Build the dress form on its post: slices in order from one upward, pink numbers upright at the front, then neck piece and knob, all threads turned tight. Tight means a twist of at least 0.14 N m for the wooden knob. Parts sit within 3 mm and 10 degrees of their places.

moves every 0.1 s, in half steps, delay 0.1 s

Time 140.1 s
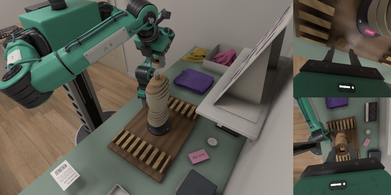C543 R508586393519594527581500442039e417563341 L491674426500600498458498409048e524612514

R498498501
R498500501 L500500500
R497512503 L506506499
R495528504 L513516499
R493536503501500502500e496516495 L519524498
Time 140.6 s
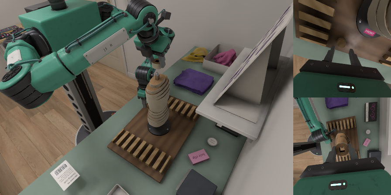C543 R508587393519594527581500442039e417564341 L492675426500600498457498410048e524613514

R495538503 L519530498
R496536502 L513528499
R496534502 L504522500
R496528502500504500500 L501512502
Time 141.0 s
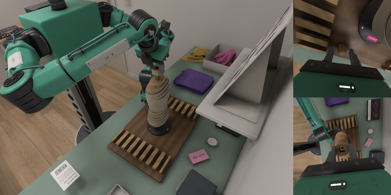C543 R508596393519594527581501442039e416568340 L496681425500600498457498410048e523615514

R496524502500508500500
R498518501500510500500
R498514501499508498500
R498508501500506500500
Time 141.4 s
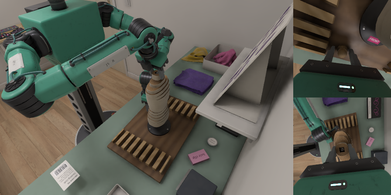C543 R508601393520594527579501438039e415571339 L496682425500600498457498410048e523616514

hold
hold
hold
R496498502500500500513 L497498499500500500470
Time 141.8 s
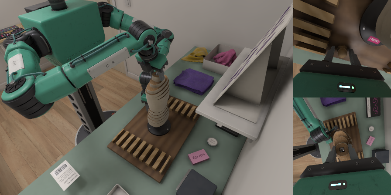C543 R508602393521594526577501436039e415571339 L496682425500600498457498410048e523616514

hold
L498498501
R498498501
hold
hold
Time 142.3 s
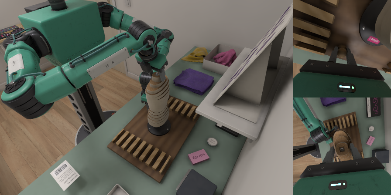C543 R508602393520594526577501436052e415571339 L496682425500600498457498410028e523616514

hold
R494484496 L495482504
R489468490499500498500 L495460509
R478450475505500496500 L492430521
R466442460509498491503e455490474 L487408530500498500500e518458520
